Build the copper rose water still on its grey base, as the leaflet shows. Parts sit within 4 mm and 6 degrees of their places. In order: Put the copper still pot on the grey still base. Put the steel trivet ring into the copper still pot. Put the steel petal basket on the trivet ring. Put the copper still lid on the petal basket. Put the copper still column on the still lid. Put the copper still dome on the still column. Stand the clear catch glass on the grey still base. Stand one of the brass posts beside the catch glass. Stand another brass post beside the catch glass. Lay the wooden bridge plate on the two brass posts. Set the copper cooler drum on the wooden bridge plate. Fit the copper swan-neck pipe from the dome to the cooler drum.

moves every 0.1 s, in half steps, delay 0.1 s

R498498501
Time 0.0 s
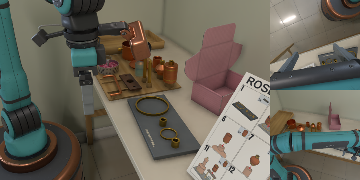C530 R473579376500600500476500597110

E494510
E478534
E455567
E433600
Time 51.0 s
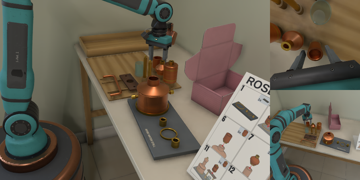C530 R526621527500600499422500562063

R499498498500500500460
R499498498500500500490
R497494500500500500490
R497474500500500500490
R497452500
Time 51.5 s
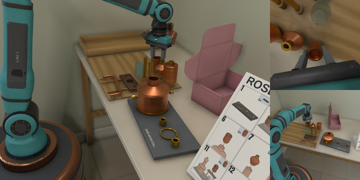C530 R526621527500600499422500562043

R499434498
R499432498
R500450500
hold
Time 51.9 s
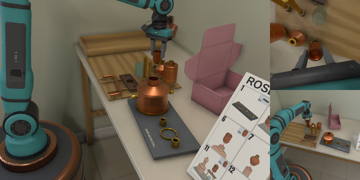C530 R526612526500600499422500562043

hold
hold
hold
R497468490
R494440477
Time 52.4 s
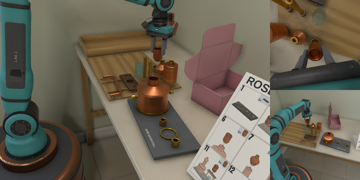C530 R526610527500600499422500562043

R490414449502502499500
R489404422502504499500
R486408399500504500500
R484416382498504501500
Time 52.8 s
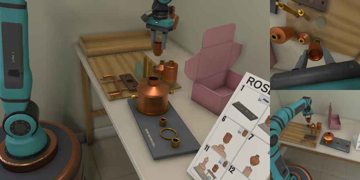C530 R525599521500600500422500563043

R483426372498504501500
R482436365498506501500
R480446360
R479456358499506498500
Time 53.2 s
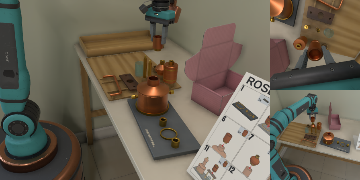C530 R523589504499600500423500564043

R480466357499506498500
R479472354499506498500
R479482353
R479492352499506501500
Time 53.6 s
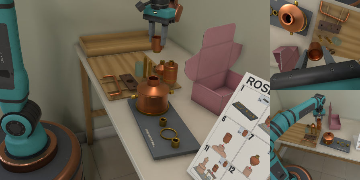C530 R520581479500600500426500567043

R480508353499506501500
R483522361499506501500
R485538388
R488546421
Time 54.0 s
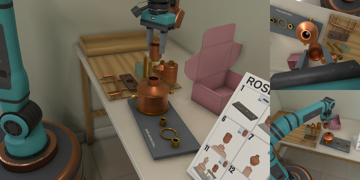C530 R518581459500600500428499569043

R491538456
R495522480
R497506494499502499500
R499500499
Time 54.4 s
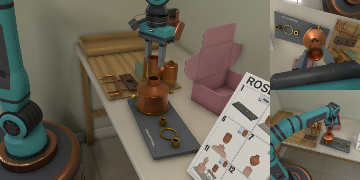C530 R516588446499600500428499570043

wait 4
R497498503
hold
hold
R497496503
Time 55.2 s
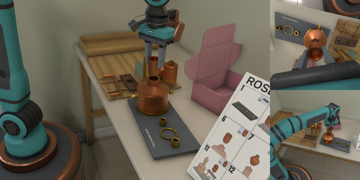C530 R516588446500600500429500570043

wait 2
R499508501
R499520501
R499528501
R497528503
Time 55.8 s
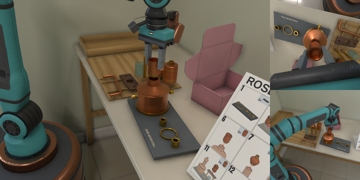C530 R516590446500600500429500570043

R499524501
R499520501
R499514501
hold
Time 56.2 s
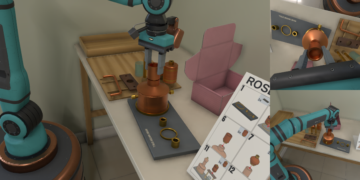C530 R516594446500600500429500570043

hold
hold
R497500500500500500515
hold
hold
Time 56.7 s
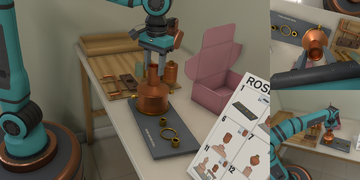C530 R516595446500600500429500570048

hold
R497482503
R497456503
R501432516500502500500
R507420541500508500500
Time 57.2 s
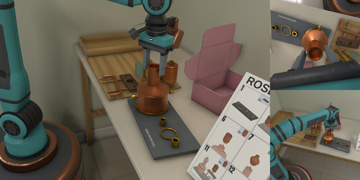C530 R516594446500600500429500570058

R514432574500514500500
R520462607500520500500
R526494629500524500500
R527520640501526499500
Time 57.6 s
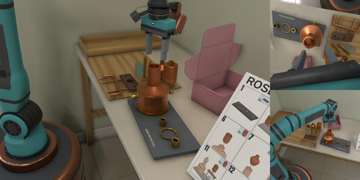C530 R518584453500600500432500573058

R528534644501526498482
R526540642501526498500
R527546640501526498500
R527552639503526499500
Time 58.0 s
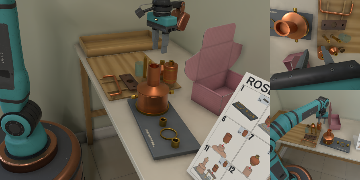C530 R523587477500600499444500583040

R528562637503526499500
R527570630503524499500
R522574613500522500500
R515574583500516500500
